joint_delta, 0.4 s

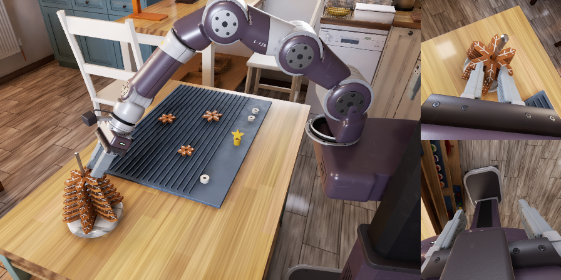R joints -21 -15 18 134 0 43 21, 255 -111 274, 0 0 -100, 0 -100 0, 94. L joints 94 51 6 82 -69 22 -83, -64 774 163, -39 48 -79, 76 64 1, 27. Torso joints 739. Base. Camera -619 405 693, 80 11 -59, 14 -99 1

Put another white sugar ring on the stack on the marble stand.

R502500500500500500498500 L484441521550475506541500 B500500500
